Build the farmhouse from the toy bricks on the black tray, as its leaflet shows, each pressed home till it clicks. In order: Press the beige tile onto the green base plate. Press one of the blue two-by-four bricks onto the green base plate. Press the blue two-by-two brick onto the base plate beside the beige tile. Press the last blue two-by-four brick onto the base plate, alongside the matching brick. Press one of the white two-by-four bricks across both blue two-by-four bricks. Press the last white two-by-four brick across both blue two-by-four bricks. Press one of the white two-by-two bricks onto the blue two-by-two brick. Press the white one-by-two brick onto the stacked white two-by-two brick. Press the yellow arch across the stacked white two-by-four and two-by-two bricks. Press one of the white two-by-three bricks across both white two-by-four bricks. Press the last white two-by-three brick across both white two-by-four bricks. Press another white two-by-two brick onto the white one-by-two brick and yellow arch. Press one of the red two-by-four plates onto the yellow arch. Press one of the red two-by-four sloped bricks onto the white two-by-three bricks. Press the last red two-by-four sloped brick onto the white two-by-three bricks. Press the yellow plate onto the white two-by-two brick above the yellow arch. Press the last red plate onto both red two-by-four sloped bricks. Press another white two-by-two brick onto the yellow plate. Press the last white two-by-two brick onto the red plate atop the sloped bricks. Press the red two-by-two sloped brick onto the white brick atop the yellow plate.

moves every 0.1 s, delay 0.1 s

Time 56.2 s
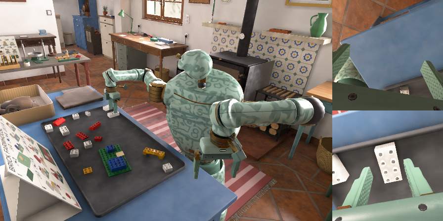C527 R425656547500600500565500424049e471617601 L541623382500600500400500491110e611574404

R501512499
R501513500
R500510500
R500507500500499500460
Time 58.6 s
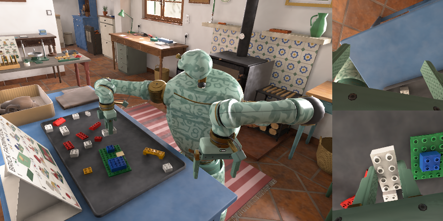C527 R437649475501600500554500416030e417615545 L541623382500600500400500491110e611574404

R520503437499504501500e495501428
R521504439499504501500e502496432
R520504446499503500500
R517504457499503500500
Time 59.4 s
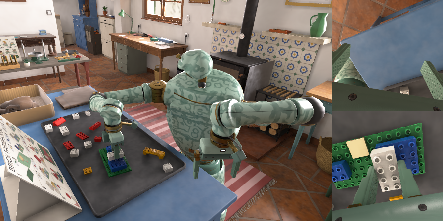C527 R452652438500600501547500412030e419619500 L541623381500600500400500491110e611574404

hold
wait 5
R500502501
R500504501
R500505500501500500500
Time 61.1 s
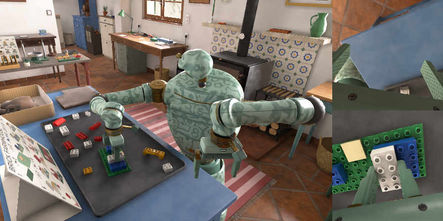C527 R452656438499600500546500411030e419622499 L542623382500600500400500491110e611574404

R500515501
R500509501
R500504501
R500502501
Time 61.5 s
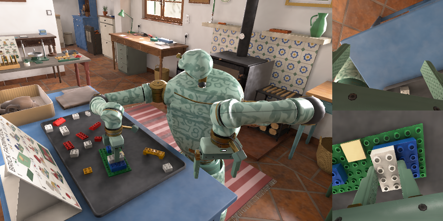C527 R452656438500600500546501411030e419621499 L542624382500600500400500491110e611574404

hold
hold
hold
R500502501500500500510
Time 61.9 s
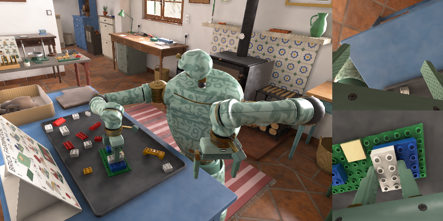C527 R452656438500600501546501411030e419621499 L541623382500600500400500491110e611574404

R500502501500500500508
hold
hold
R500499500
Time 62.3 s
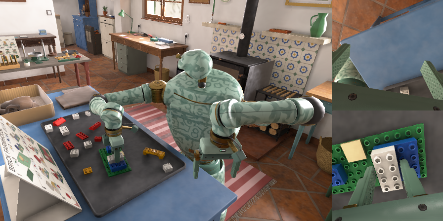C527 R452656438500600501546501411038e419621500 L541623381500600500400500491110e611574404

R500491500
R499482501
R495480506
R487485512500499499540
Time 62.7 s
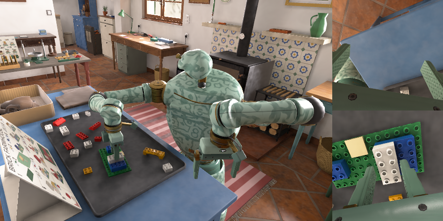C527 R451651438499600501546501411038e419618499 L541623381500600500400500491110e611574404

R474490521500497499540
R462493531500497500538
R454497538500497500500
R451500541500497500500
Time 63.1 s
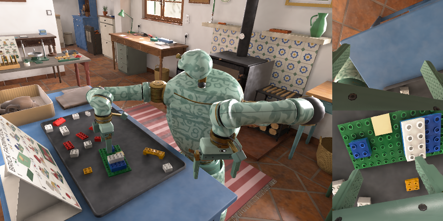C527 R438646448500600500549500413082e416615510 L541623381500600500400500491110e611574404

R449503542501497501500
R449504542501496501500
R448506542500496500500
R448508543500497500500
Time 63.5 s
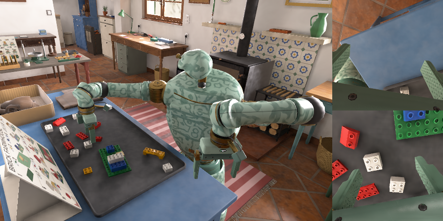C527 R412647466501600500555500416082e415616535 L541623381500600500400500491110e611574404

R449509543500497501500
R449509542500497501500
R449510542500497501500
R450511542501497501500
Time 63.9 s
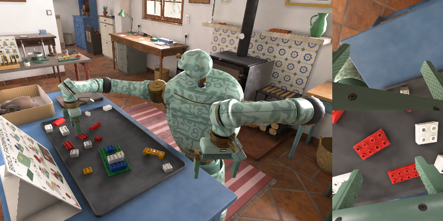C527 R392650481501600500558499418082e417615546 L541623382500600500400500491110e611574404

R456511537501497501500
R464512529500497501500
R475511520
R485510512
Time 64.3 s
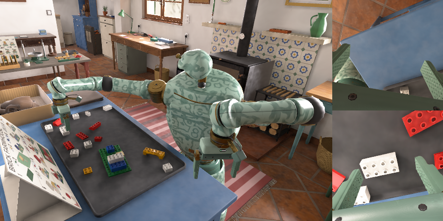C527 R374654495501600500562500421082e418614550 L541623382500600500400500491110e611574404

R494507505
hold
R500501500500500500500
hold
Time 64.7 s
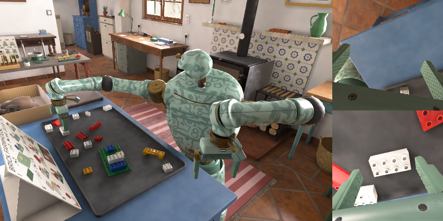C527 R371656497500600500562500421082e418615551 L541623382500600500400500491110e611574404

hold
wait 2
R501502500
R502502500
hold
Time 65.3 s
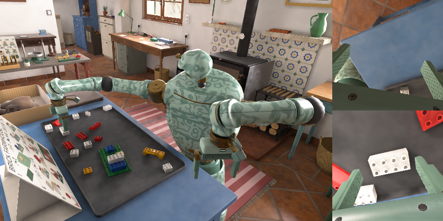C527 R371656496500600500562500421082e418615551 L541623382500600500400500491110e611574404

hold
hold
R500505499
R501509498
R501513499
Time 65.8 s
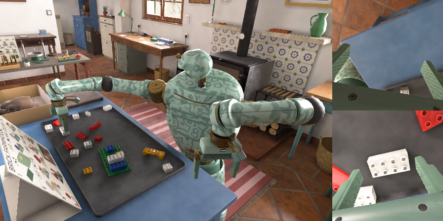C527 R372658496500600500562500421082e418615551 L541623382500600500400500491110e611574404

R500514500
R500511501
R501507500500500500460
R501503500500500500460
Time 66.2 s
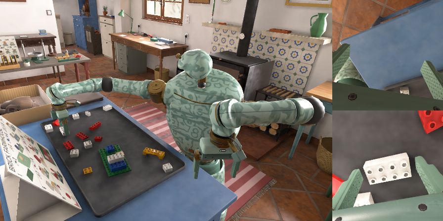C527 R372662496501600500562500421062e418615551 L541623382500600500400500491110e611574404

R501502501500500500460
R500501501500500500490
R500501501500500500490
R500499501500500500490
R502496500
R506489496500504501500
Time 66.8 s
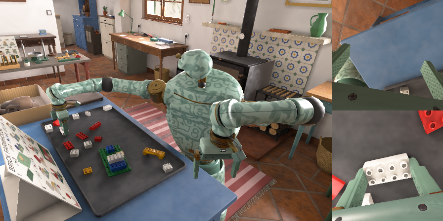C527 R372662496501600500562500421062e418615551 L541623382500600500400500491110e611574404

R513484490500509501500
R524483480500517500500
R535484470500524499500
R543486464500527499500
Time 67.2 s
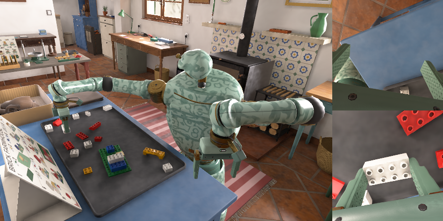C527 R378656491499600500550500413062e418615550 L541623382500600500400500491110e611574404

R546488461499528499500
R548491460499528499500
R548492460500528499500e493498474
R548493459500528499500
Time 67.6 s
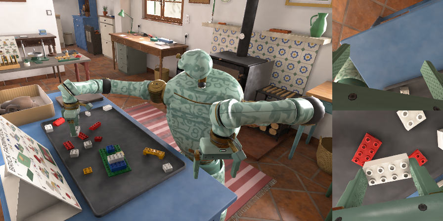C527 R397650476500600499511500401062e416616543 L541623382500600500400500491110e611574404

R548493459500528499500
R549495459500528499500
R549496459499528499500
R548498459499528499500
